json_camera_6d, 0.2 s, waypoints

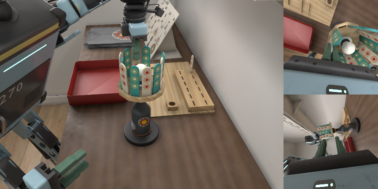R -143 156 564, 61 -48 63, 0 80 60, 30. L -19 -133 803, 1 79 61, 24 59 -77, 3. Base. Camera 695, -1 -79 -61
{"right": {"position": [-0.143, 0.156, 0.564], "rotation": [0.795, 0.361, -0.488, 0.005, 0.800, 0.600], "gripper": 0.030}, "left": {"position": [-0.019, -0.133, 0.803], "rotation": [0.970, -0.156, 0.187, 0.243, 0.592, -0.768], "gripper": 0.003}, "base": [0.000, 0.000, 0.000]}

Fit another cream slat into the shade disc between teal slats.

{"right": {"position": [-0.144, 0.156, 0.564], "rotation": [0.795, 0.357, -0.491, 0.010, 0.801, 0.598], "gripper": 0.030}, "left": {"position": [-0.019, -0.133, 0.803], "rotation": [0.968, -0.158, 0.195, 0.251, 0.589, -0.768], "gripper": 0.008}, "base": [0.000, 0.000, 0.000]}
